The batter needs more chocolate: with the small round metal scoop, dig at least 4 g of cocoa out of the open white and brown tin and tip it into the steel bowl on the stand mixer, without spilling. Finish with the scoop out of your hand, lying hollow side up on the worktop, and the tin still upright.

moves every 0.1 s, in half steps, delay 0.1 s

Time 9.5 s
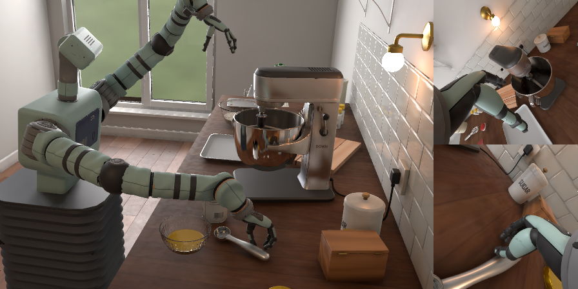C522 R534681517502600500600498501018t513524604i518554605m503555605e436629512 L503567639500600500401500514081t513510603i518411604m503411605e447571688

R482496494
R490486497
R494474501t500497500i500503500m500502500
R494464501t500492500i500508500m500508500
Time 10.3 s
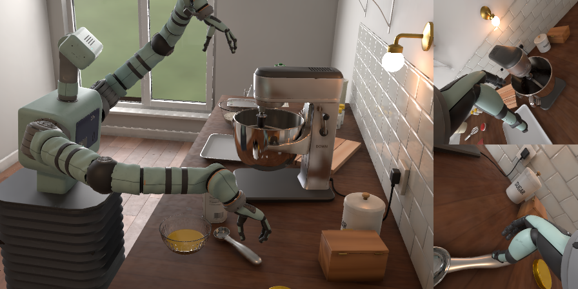C522 R529672515501600499600499503043t513512605i518567605m503567605e431624505 L503567639500600500401500514081t513510603i518411604m503411605e447571688

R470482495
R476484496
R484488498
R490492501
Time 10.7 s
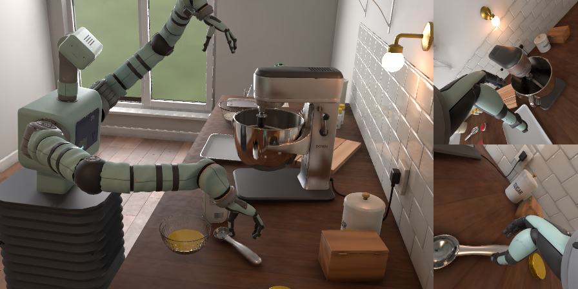C522 R523669514501600500600499503046t513510605i518569605m503569605e427622501 L503567639500600500401500514081t513510603i518411604m503411605e447571688

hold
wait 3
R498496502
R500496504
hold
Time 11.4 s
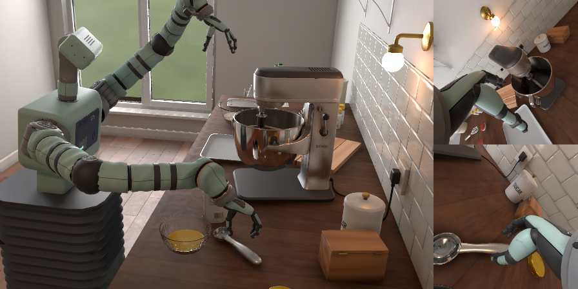C522 R523669514500600500600500503046t513510605i518569605m503569605e427622501 L503567639500600500401500514081t513510603i518411604m503411605e447571688

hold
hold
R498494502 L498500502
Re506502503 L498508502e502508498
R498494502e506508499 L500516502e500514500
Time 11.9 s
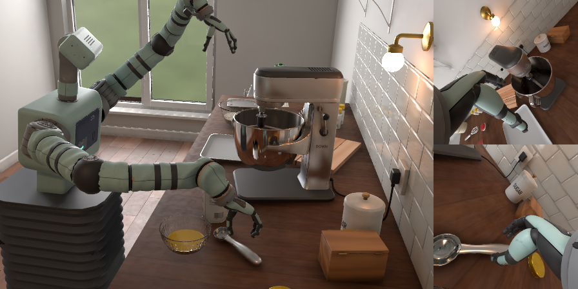C522 R523669514500600500600500503046t513510605i518569605m503569605e427622501 L503568639500600500401500514081t513510603i518411604m503411605e447572689

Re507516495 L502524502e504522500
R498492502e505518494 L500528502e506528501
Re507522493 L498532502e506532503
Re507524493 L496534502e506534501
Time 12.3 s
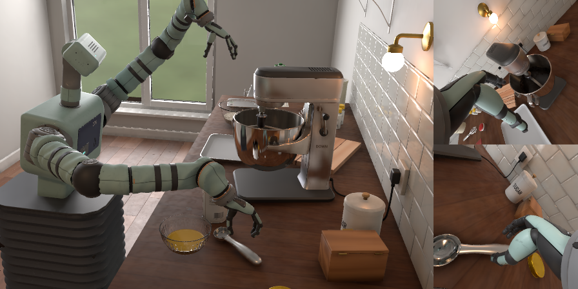C522 R523669514500600500600500502046t513510605i518569605m503569605e427626499 L504575639500600500401500514081t513510603i518411604m503411605e448578690

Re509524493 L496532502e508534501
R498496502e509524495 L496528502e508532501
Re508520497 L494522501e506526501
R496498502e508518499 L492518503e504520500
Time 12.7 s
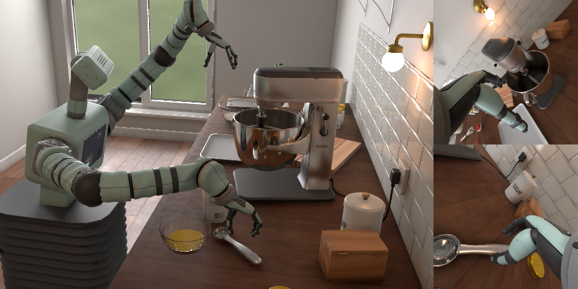C522 R523669514500600500600500503046t513510605i518569605m503569605e428630497 L504582638500600500401500514081t513510603i518411604m503411605e449584691

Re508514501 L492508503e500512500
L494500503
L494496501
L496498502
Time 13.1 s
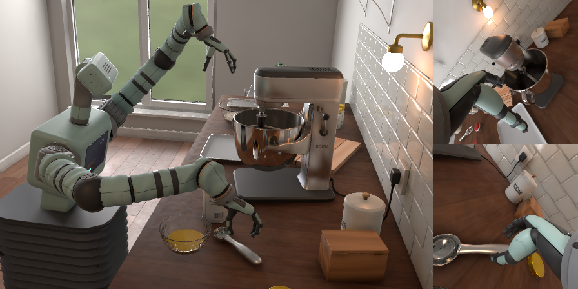C522 R523668514500600500600500503046t513510605i518569605m503569605e428631496 L503584639500600500401500514081t513510603i518411604m503411605e448585692

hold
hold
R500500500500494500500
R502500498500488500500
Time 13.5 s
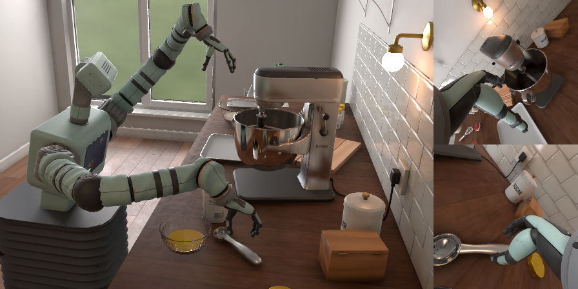C522 R523669514500600500600500503046t513510605i518569605m503569605e428632496 L503584639500600500401500514081t513510603i518411604m503411605e448585692

R505500494500480500500
R505500492500472500500
R505502490500468500500
R507502491500468500500
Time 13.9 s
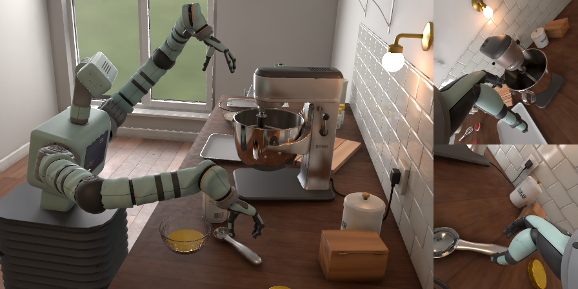C522 R525669512500600500598500521046t513510605i518569605m503569605e430635497 L503584639500600500401500514081t513510603i518411604m503411605e448585692

R507502491500466500500
R507502491500466500500
R507502491500466500500
R507504491500468500500
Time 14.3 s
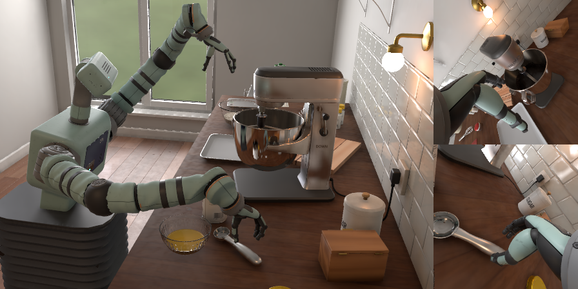C522 R527670510500600500589500545046t513510605i518569605m503569605e436638502 L503584639500600500401500514081t513510603i518411604m503411605e448585692

R505508492498474500500
R502514496498480500500
R500520500500488500500
R498526502
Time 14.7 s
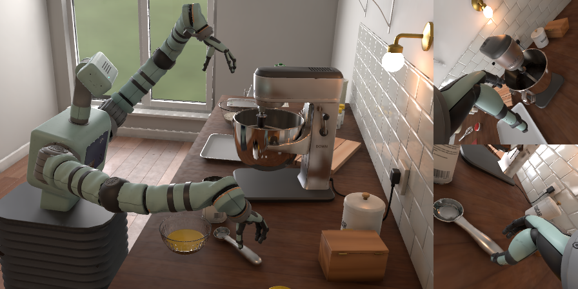C522 R529674508500600501579500561046t513510605i518569605m503569605e442639509 L503584639500600500401500514081t513510603i518411604m503411605e448585692

R496528502
R496526502498500500500
R496518502
R496510504
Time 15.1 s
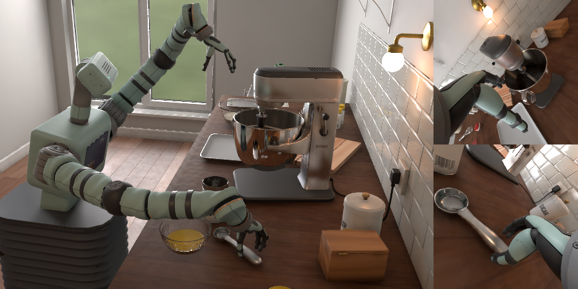C522 R529681508500600500578500562046t513510605i518569605m503569605e441643508 L503584639500600500401500514081t513510603i518411604m503411605e448585692

hold
R496498504
hold
hold
R496496502
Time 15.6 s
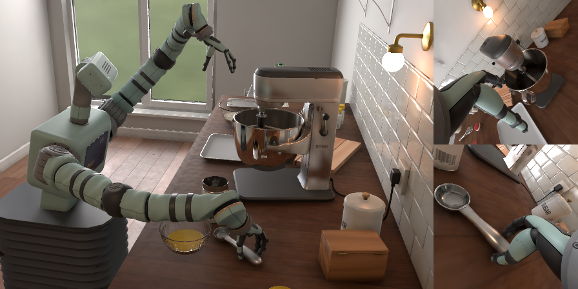C522 R529681508500600500578500562046t513510605i518569605m503569605e441643508 L503584639500600500401500514081t513510603i518411604m503411605e448585692

hold
Rt500506500i500495500m500495500
hold
Ri500495500m500495500
Rt500504500i500495500m500495500
Rt500504500i500495500m500495500
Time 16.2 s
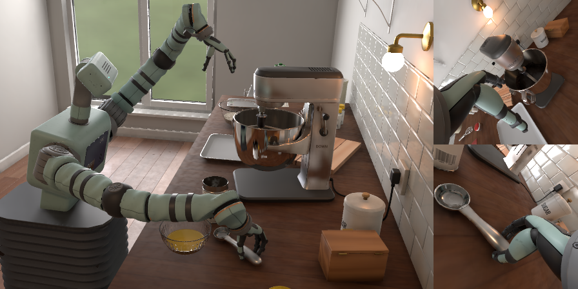C522 R529681508500600500578500562036t513515605i518564605m503564605e441643508 L503584639500600500401500514081t513510603i518411604m503411605e448585692

Rt500504500i500495500m500495500
Rt500504500i500495500m500495500
Rt500504500i500494500m500495500
Rt500504500i500494500m500495500
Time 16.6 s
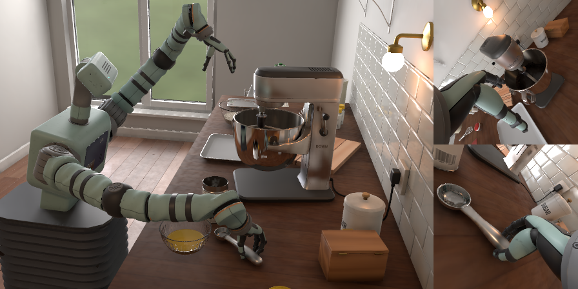C522 R529681508500600500578500562026t513519605i518558606m504558605e441643508 L503584639500600500401500514081t513510603i518411604m503411605e448585692

Rt499500500i500499500m500497500
Rt501514496i500491497m500496498
Rt502528490i499483493m500492496
Rt504537483i499477490m500489495
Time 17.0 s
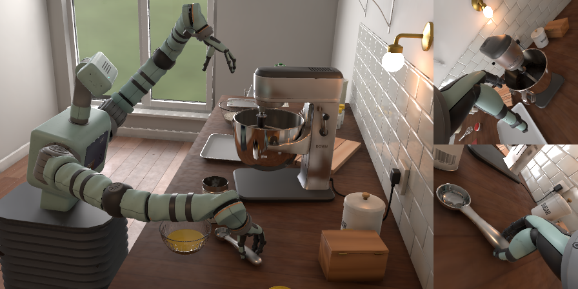C522 R529681508500600500578500562023t513520605i518555605m503556605e441643508 L503584639500600500401500514081t513510603i518411604m503411605e448585692

hold
Ri500476490m501487495
hold
hold
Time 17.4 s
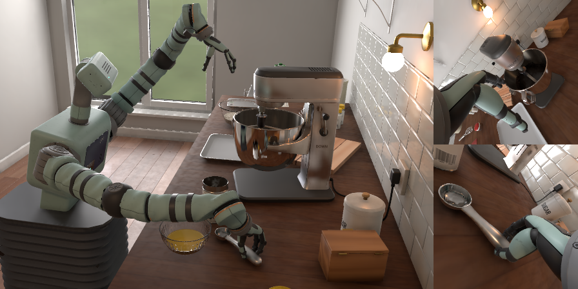C522 R529681508500600500578500562021t513522604i514555605m503555605e441643508 L503584639500600500401500514081t513510603i518411604m503411605e448585692

hold
hold
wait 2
R494496503
Rt502535483i504475489m501489495
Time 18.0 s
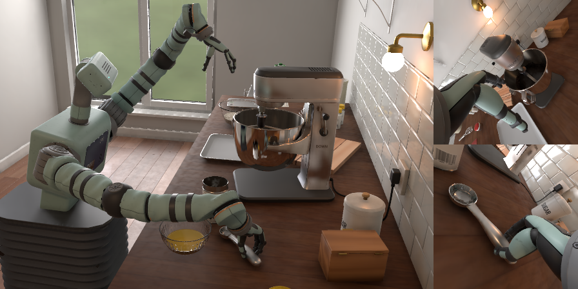C522 R529681508500600500578500562020t514522604i513555605m503555605e441643508 L503584639500600500401500514081t513510603i518411604m503411605e448585692

hold
hold
R496494504
R496490504
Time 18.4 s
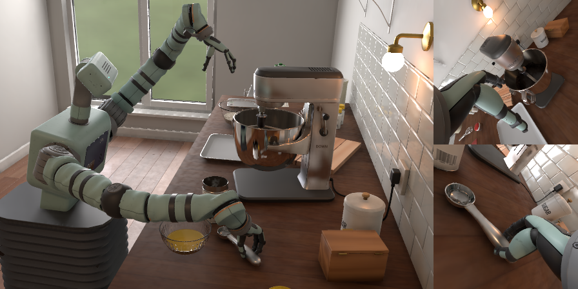C522 R528681508500600500578500562021t513522604i516555605m504555605e441643508 L503584639500600500401500514081t513510603i518411604m503411605e448585692

R496484502
R496478502
R493470507
R491462511496502500500
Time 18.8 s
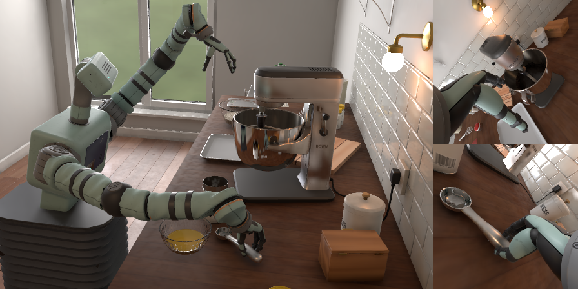C522 R528677508500600500578500562021t512522604i516555605m504556605e441641508 L503584639500600500401500514081t513510603i518411604m503411605e448585692

R489452515490504497500
R486444517486506495500
R484436517480508494500e478462482
R482432516477510492500
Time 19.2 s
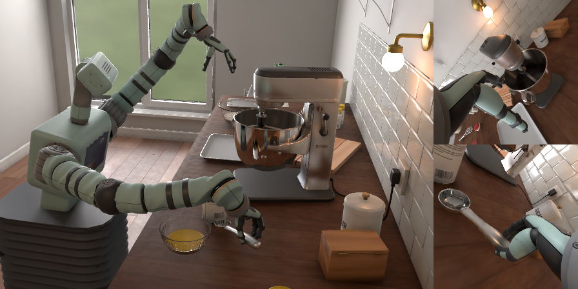C522 R527668511502600491581504559021t512522604i516555605m504556605e436635502 L503584639500600500401500514081t513510603i518411604m503411605e448585692

R482430516475512492500
R483428514475512492500
R483428514473510491500
R484430517473510493500
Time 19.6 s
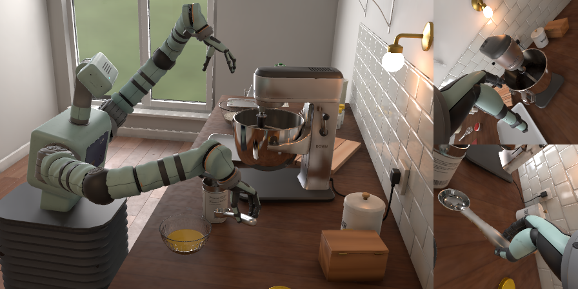C522 R524653513507595471586509550021t512522604i516555605m504556605e431626500 L503584639500600500401500514081t513510603i518411604m503411605e448586692

R485430515475512494500
R485430515475512492500
R483430514473512491500
R482430516473512491500
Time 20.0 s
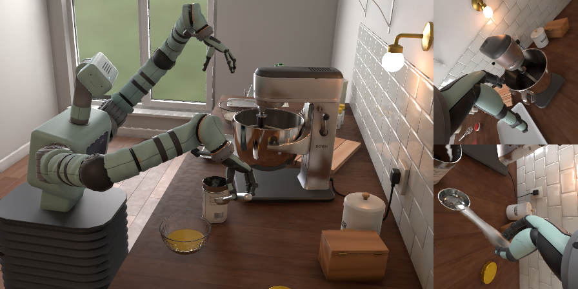C522 R521638515509587451591513540021t512522604i516555605m504556605e431618503 L503584639500600500401500514081t513510603i518411604m503411605e448586692

R482434518473512491500
R484438521473512491500
R483448529471512491500
R480460540471510491500
